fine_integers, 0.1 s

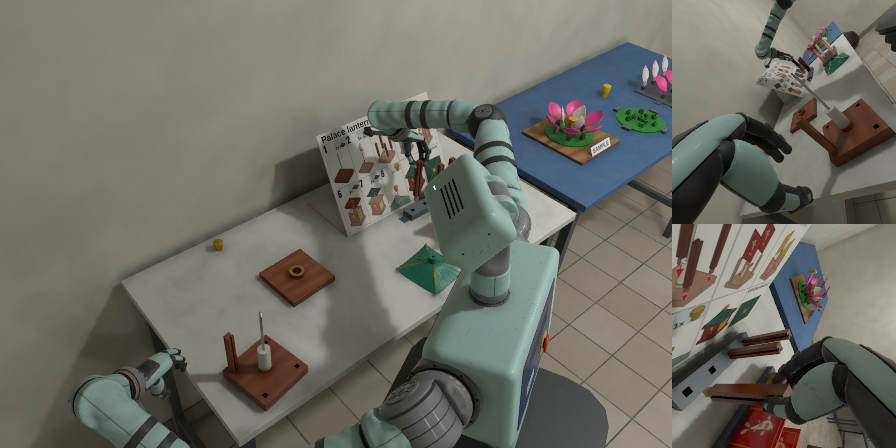R 390 -598 186, -37 16 -92, -39 -92 0, 12, tips 13 28 105, 18 53 105, 3 51 103. L 544 282 179, 2 -34 -94, -6 94 -34, 40, tips 13 -13 104, 18 -65 105, 4 -66 105. Base. Camera -27 749 1167, 34 -68 -66, -89 -46 2
39035,-59795,18590,-29357,5990,6180,1183,1254,2776,10483,1804,5298,10465,326,5141,10338,54357,28173,17919,-917,30838,-5426,3968,1267,-1322,10437,1768,-6548,10533,354,-6552,10533,0,0,0

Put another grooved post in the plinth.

39076,-59850,18685,-29351,5998,6225,0,1292,3543,10257,1827,5017,10388,354,4675,10144,54380,28143,17914,-916,30834,-5441,3958,1292,-1339,10441,1765,-6582,10456,351,-6545,10537,-3,11,2
